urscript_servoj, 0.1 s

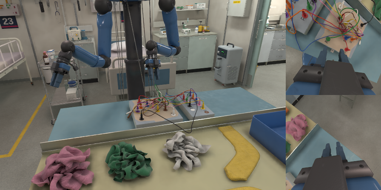R joints 42 3 122 0 -88 0, 432 -530 254, 45 -40 -80, -66 -75 0, 21. L joints -51 -26 138 -21 -90 69, 304 66 186, 49 -3 -87, 31 -93 21, 40. Torso joints 837. Base. Camera 1483 -239 630, -89 17 -42, 20 98 -3
servoj([0.7289, 0.0561, 2.1276, -0.0010, -1.5398, -0.0027]) # right
rq_move(198) # right
servoj([-0.8953, -0.4564, 2.4018, -0.3718, -1.5774, 1.1976]) # left
rq_move(147) # left
set_torso([0.837])
set_base([0.000, 0.000, 0.0000])

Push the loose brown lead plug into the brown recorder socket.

servoj([0.7291, 0.0564, 2.1267, -0.0008, -1.5395, -0.0028]) # right
servoj([-0.8922, -0.3476, 2.4127, -0.3457, -1.7334, 1.2987]) # left
set_base([0.000, 0.000, 0.0004])
